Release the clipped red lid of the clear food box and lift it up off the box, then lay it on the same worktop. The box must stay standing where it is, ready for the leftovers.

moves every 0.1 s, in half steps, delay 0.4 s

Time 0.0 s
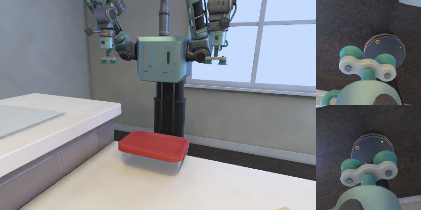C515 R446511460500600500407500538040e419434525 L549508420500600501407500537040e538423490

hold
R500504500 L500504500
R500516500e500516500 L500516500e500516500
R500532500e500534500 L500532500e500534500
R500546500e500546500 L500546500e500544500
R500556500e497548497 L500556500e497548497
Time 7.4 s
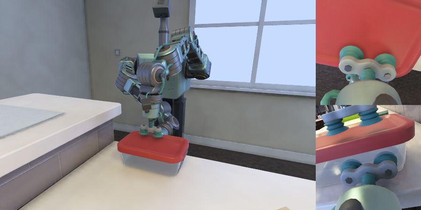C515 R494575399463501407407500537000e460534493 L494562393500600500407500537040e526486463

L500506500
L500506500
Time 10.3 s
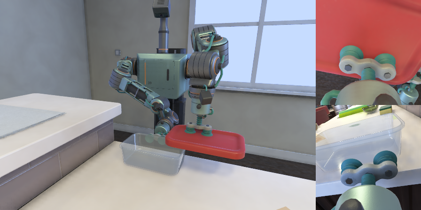C515 R498574410470507405405500530040e451531492 L531555378499600500407499537000e547485455

R502494516 L507560496
L502546500
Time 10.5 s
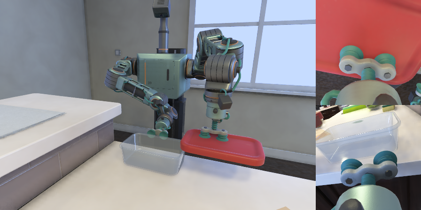C515 R499572416474510404403500526040e446531492 L540557374499600499407499537000e553490452

L500530500
R500500500 L500520500
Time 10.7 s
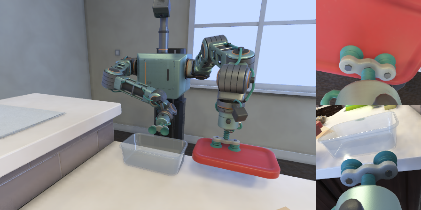C515 R500571421477512403403500523040e442532493 L547564371499600500407499537000e556496450

L500514500
L500510500
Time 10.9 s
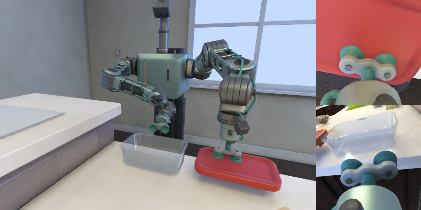C515 R500570423478512403402500522040e440532493 L548571371499600500407499537000e556499449

hold
hold
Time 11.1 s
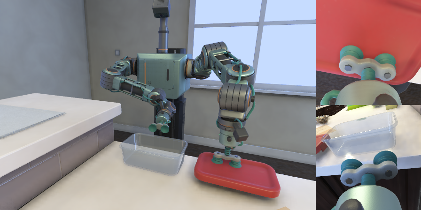C515 R500570423478512403402500522040e441532493 L548574371499600499407500537000e556501448

L500502500
hold
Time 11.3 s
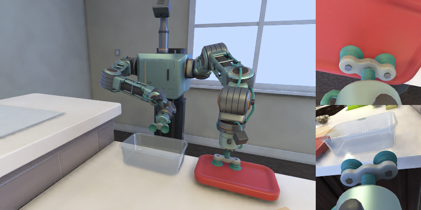C515 R500570423478512403402500522040e440532493 L548576371499600499407500537000e556502448

L500502500500500500530
hold
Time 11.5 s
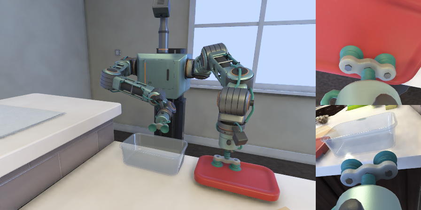C515 R500570423478512403402500522040e440532493 L548576371500600499407500537000e556502448

hold
hold
hold
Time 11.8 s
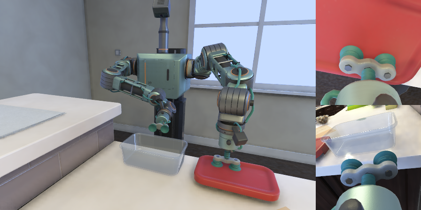C515 R500570423478512403402500522040e440532493 L548576371500600499407500537000e555502448

hold
hold
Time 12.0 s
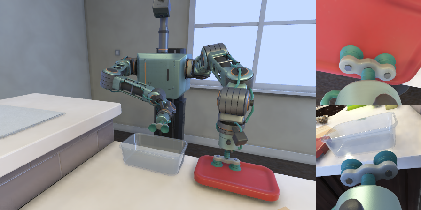C515 R500570423478512403402500522040e440532493 L548576371500600499407500537000e555502448

hold
L500498500
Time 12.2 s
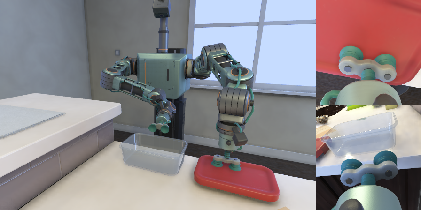C515 R500570423478512403402500522040e440532493 L548577371500600499407500537040e555502448

L500488500
L500476502
L500456508
L500438515
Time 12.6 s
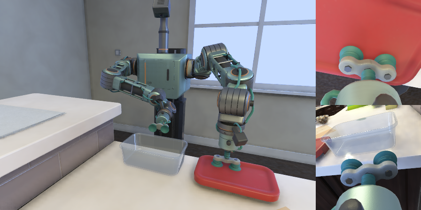C515 R500570423478512403402500522040e440532493 L548577371500600499407500537040e555502448

L502424524
L504424534
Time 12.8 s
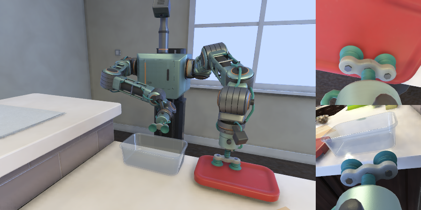C515 R500570423478512403402500522040e440532493 L548575371500600499407500537040e555502448

L503436536
L504456530e491456521
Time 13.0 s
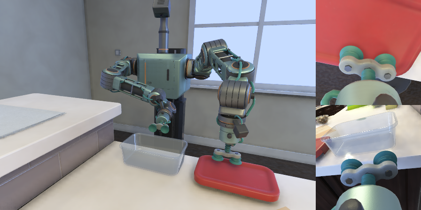C515 R500570423478512403402500522040e440532493 L548570372500600499407500537040e555498449

L502478516
hold
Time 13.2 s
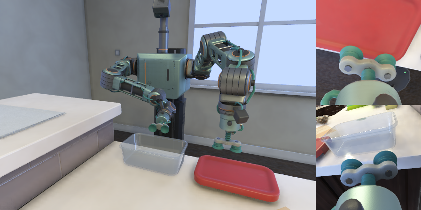C515 R500570423478512403402500522040e440532493 L548562374500600499407500537040e555491452

hold
hold
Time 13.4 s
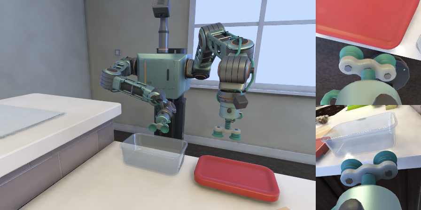C515 R500570423478512403402500522040e440532493 L548556378499600498407500537040e553483455

hold
hold
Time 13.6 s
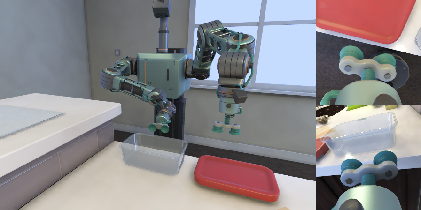C515 R500570423478512403402500522040e440532493 L549554379500600498407500537040e552480456

hold
hold
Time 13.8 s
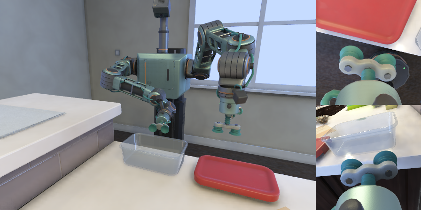C515 R500570423478512403402500522040e440532493 L549554379500600499407500537040e553481456

hold
hold
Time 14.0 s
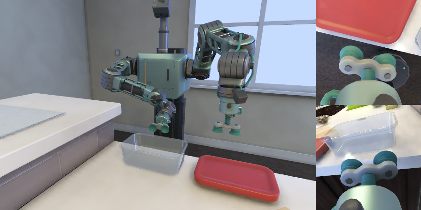C515 R500570423478512403402500522040e440532493 L549554379500600499407500537040e553481456

hold
hold
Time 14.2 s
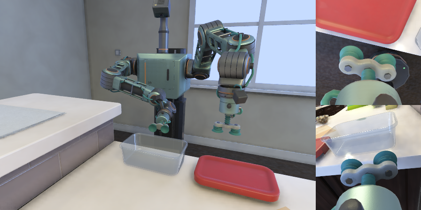C515 R500570423478512403402500522040e440532493 L549554379500600499407500537040e553481456

hold
hold
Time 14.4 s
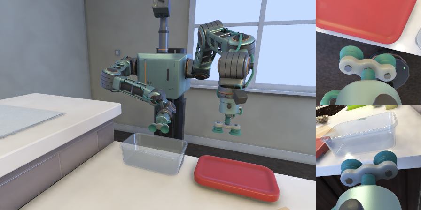C515 R500570423478512403402500522040e440532493 L549554379500600499407500537040e553481456

hold
hold
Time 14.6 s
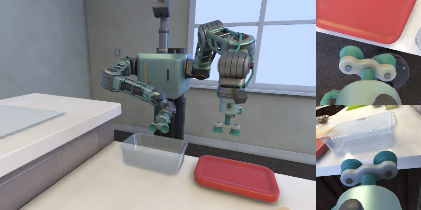C515 R500570423478512403402500522040e440532493 L549554379500600499407500537040e553481456

done
